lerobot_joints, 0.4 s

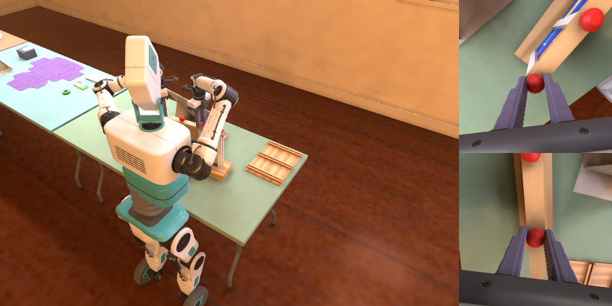R joints 124 -6 -119 75 133 -73 157, 446 66 310, 0 0 -100, 100 -4 0, 28. L joints 87 61 -69 111 96 -108 -163, 411 296 311, -1 0 -100, -56 -83 1, 28. Torso joints 394. Base. Camera -609 -839 1334, 62 42 -66, 57 -82 1
{"right_j1.pos": 123.9, "right_j2.pos": -5.9, "right_j3.pos": -118.9, "right_j4.pos": 74.5, "right_j5.pos": 133.4, "right_j6.pos": -73.3, "right_j7.pos": 157.2, "right_grip.pos": 22, "left_j1.pos": 87.0, "left_j2.pos": 61.4, "left_j3.pos": -69.0, "left_j4.pos": 111.2, "left_j5.pos": 95.8, "left_j6.pos": -107.7, "left_j7.pos": -163.2, "left_grip.pos": 22, "t1.pos": 394.3, "forward.pos": 0.0, "left.pos": 0.0, "turn_left.pos": 0.0}

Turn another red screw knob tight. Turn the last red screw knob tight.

{"right_j1.pos": 125.7, "right_j2.pos": -6.6, "right_j3.pos": -121.0, "right_j4.pos": 74.9, "right_j5.pos": 136.0, "right_j6.pos": -71.8, "right_j7.pos": 166.7, "right_grip.pos": 0, "left_j1.pos": 87.1, "left_j2.pos": 61.3, "left_j3.pos": -68.9, "left_j4.pos": 111.2, "left_j5.pos": 95.9, "left_j6.pos": -107.9, "left_j7.pos": -163.3, "left_grip.pos": 0, "t1.pos": 393.5, "forward.pos": -0.2, "left.pos": -0.1, "turn_left.pos": 0.0}
